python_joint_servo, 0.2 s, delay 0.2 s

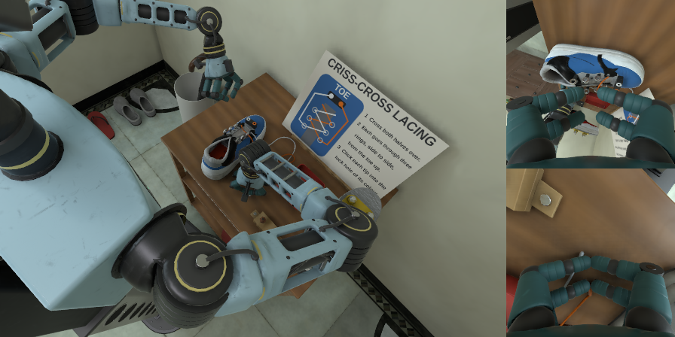R joints 69 37 -108 105 -115 67 141, 370 -124 -5, -3 -2 -100, -43 90 0, 0, tips 19 -6 108, 19 7 108, -19 8 109, -19 -9 109. L joints 80 37 -92 80 -63 72 41, 485 77 164, -25 -50 -83, 96 0 -29, 14, tips 19 15 109, 19 -15 109, -19 -15 109, -19 15 109. Torso joints 716. Base. Camera 87 -280 820, 38 21 -90, 63 -77 9
right.servo_j([1.201, 0.646, -1.890, 1.832, -2.007, 1.173, 2.453])
right.gripper.move(0.000)
right.move_thumb(0.019, -0.006, 0.108)
right.move_index(0.019, 0.007, 0.108)
right.move_middle(-0.019, 0.008, 0.109)
right.move_ring(-0.019, -0.009, 0.109)
left.servo_j([1.388, 0.637, -1.602, 1.399, -1.104, 1.260, 0.710])
left.gripper.move(0.014)
left.move_thumb(0.019, 0.015, 0.109)
left.move_index(0.019, -0.015, 0.109)
left.move_middle(-0.019, -0.015, 0.109)
left.move_ring(-0.019, 0.015, 0.109)
torso.move(0.716)
base.move(0.000, 0.000, 0.000)

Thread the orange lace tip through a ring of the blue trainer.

right.servo_j([1.201, 0.645, -1.890, 1.831, -2.006, 1.173, 2.451])
right.gripper.move(0.005)
right.move_thumb(0.019, -0.012, 0.109)
right.move_index(0.019, 0.012, 0.109)
right.move_middle(-0.019, 0.012, 0.109)
right.move_ring(-0.019, -0.012, 0.109)
left.move_index(0.019, -0.014, 0.109)
